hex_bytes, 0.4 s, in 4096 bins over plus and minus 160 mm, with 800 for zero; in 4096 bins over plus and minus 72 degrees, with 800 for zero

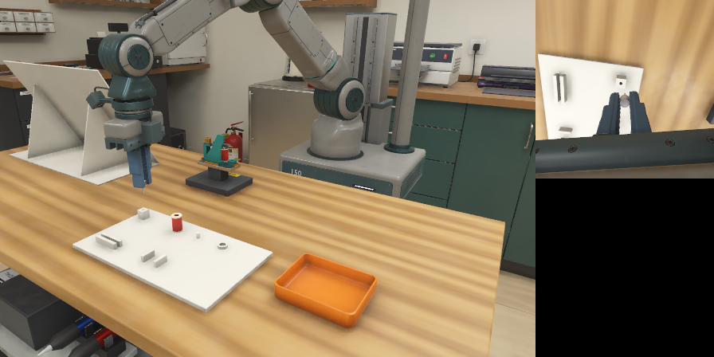R -234 266 682, 1 100 1, 33 -1 94, 11. Base. Camera 353, 0 36 93, 100 -1 0

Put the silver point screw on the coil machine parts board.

81A7BE8597FC80980EFFB800800800
